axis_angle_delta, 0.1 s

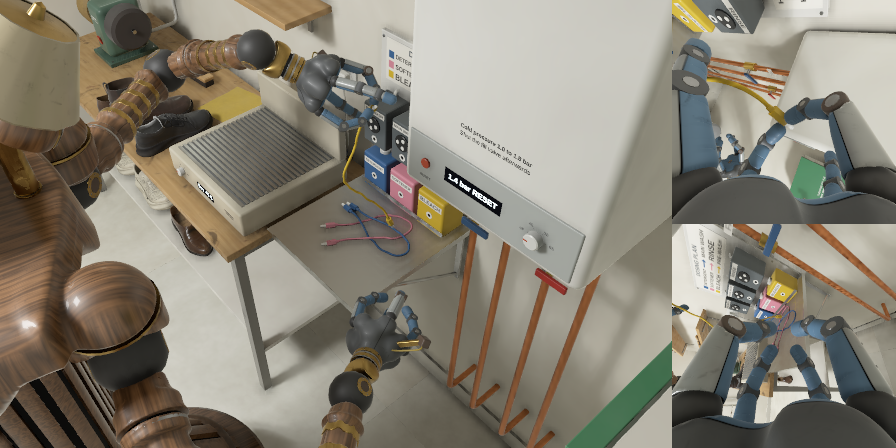R 614 -208 1026, 73 63 -25, -39 9 -92, 35, tips 0 -28 179, 27 0 178, 0 27 178, -27 0 178. L 727 68 1338, 70 -54 -46, 70 41 59, 8, tips 0 14 163, 123 0 174, -3 -13 161, -122 0 174. Base. Camera 143 -917 2115, 31 64 -70, 88 -47 -4

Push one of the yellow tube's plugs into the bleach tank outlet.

right position: 0.0 0.0 0.0; gripper: 3.6; thumb: 0.0 0.0 0.0; index: 0.0 0.0 0.0; middle: 0.0 0.0 0.0; ring: 0.0 0.0 0.0
left position: 0.8 0.2 4.6; rotation: -0.81 0.43 0.40 12.5; gripper: 0.0; thumb: 0.0 -1.9 -1.7; index: -0.3 0.0 0.1; middle: 0.5 2.8 -2.7; ring: 0.1 0.0 0.1
base: 0.0 0.0 0.0
